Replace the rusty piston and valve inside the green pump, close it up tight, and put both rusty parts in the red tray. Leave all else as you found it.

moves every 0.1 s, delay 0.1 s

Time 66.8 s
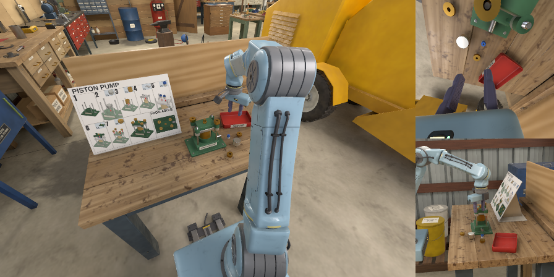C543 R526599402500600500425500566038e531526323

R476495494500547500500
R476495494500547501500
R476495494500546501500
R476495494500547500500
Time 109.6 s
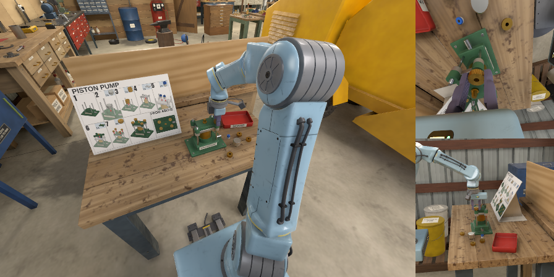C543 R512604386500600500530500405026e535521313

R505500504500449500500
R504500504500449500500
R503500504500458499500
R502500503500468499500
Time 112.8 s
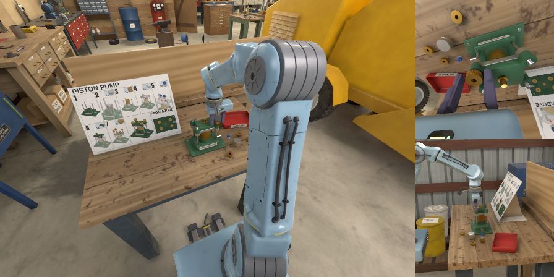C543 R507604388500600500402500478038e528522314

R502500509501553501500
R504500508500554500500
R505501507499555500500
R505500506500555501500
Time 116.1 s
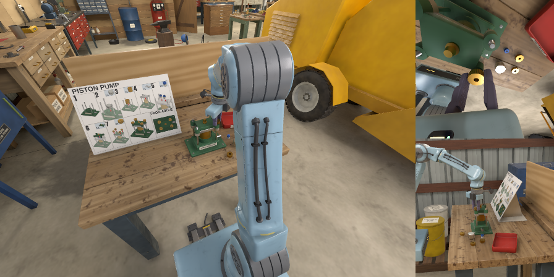C543 R513604392500600500545500590027e518523315

R493499500500446500500
R493498499500446500500
R494498497501447500500
R494498496501447500500
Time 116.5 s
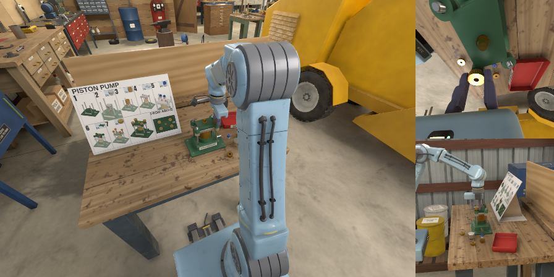C543 R510604392500600500466500594027e521523316

R495498495500446500500
R496498494500446499500
R497498493500446499500
R499498493500446500500
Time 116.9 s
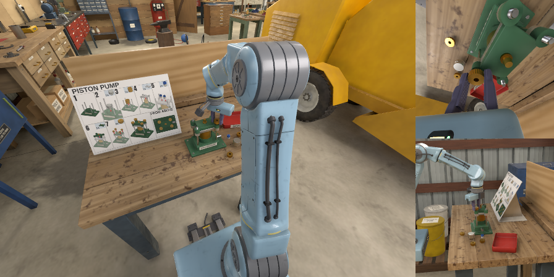C543 R508604390500600500408500540027e524522315

R500498493500446499500
R501498493500448499500
R502498493500450499500e511498496
R504497494500449499500
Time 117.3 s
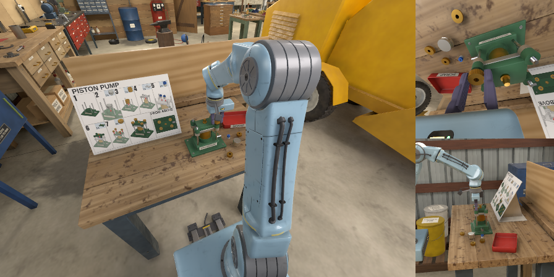C543 R508604387500600500408500462027e527522314

R505497495500448499500
R505497496500448499500
R506497497500449499500
R506497498500449499500
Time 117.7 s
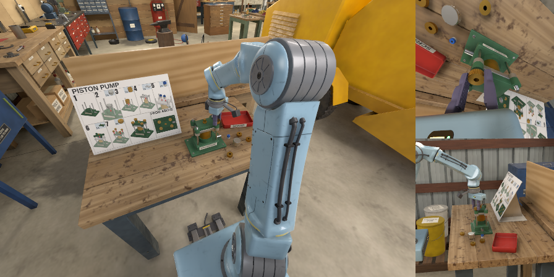C543 R510604386500600500462499408027e531521313

R506497499500450500500
R506497500500450500500
R506497501501449500500
R506497503500449500500
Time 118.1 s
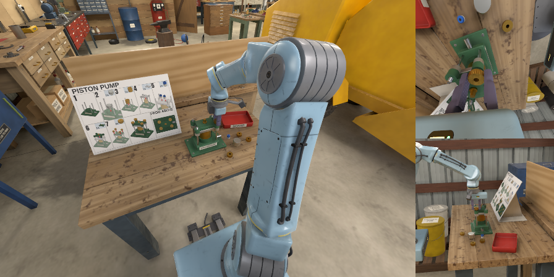C543 R512603385500600500536500407027e534521313

R505497504500449500500
R504497504500449500500
R503497504500458500500
R502499503500472500500
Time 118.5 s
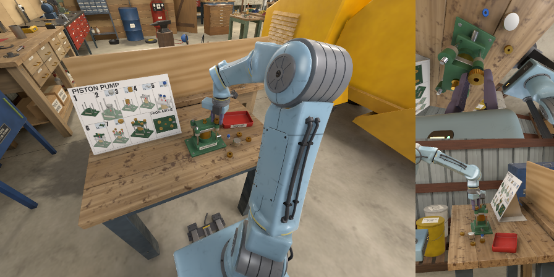C543 R514603387500600500590500457027e538522314

R500500502500481500500e507503504
R500500502500483500500
R500500502500483500500e510504505
R500500501500486500500e516506507
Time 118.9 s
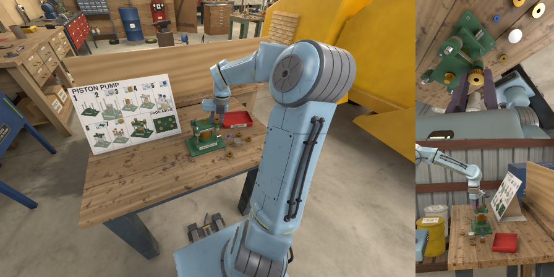C543 R514602388500600500599500487027e541523316

R501500501500493500500
hold
hold
hold
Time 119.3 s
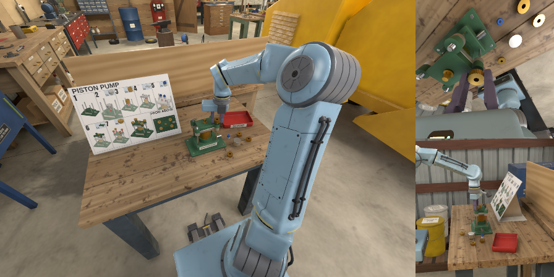C543 R515602389500600500600500496027e546525317

R500492500e505500500
R500485500e509501499
R505483502500502500500e510502499
R509486505500504500500e510503501
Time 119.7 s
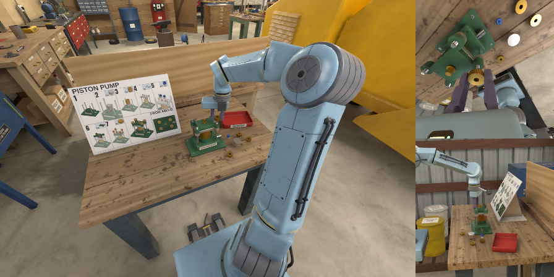C543 R515598389500600500600500496027e548525317

R517500510500507500500e511505507
R525517514499509500500
R530527517500511500500
R533531519500512500500
